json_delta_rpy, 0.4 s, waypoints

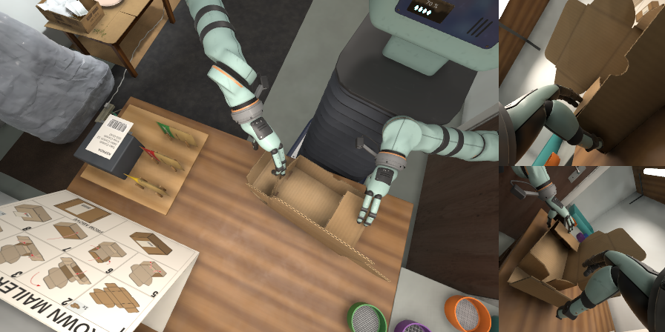R 444 -160 134, 20 15 -97, 29 94 20, 74, tips 14 -6 104, 16 88 104, 3 73 105. L 397 94 53, 58 20 -79, -80 -5 -59, 71, tips 11 1 104, 18 -82 105, 2 -83 105. Base. Camera 633 -72 662, -27 -20 -94, -56 83 -2

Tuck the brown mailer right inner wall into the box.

{"right": {"position": {"x": -0.5, "y": -2.3, "z": -1.5}, "rotation": {"roll": 0.8, "pitch": 0.2, "yaw": -0.5}, "grip": 1.00, "thumb": {"thumb_x": -1.1, "thumb_y": -2.0, "thumb_z": 0.4}, "index": {"index_x": 1.5, "index_y": -0.9, "index_z": 1.0}, "middle": {"middle_x": 0.1, "middle_y": 13.9, "middle_z": -0.2}}, "left": {"position": {"x": 2.2, "y": 1.2, "z": -6.4}, "rotation": {"roll": 0.0, "pitch": 1.3, "yaw": -0.1}, "grip": 0.69, "thumb": {"thumb_x": 0.4, "thumb_y": -5.8, "thumb_z": 0.5}, "index": {"index_x": 0.3, "index_y": 8.8, "index_z": 1.3}, "middle": {"middle_x": 1.2, "middle_y": 5.1, "middle_z": 0.5}}}
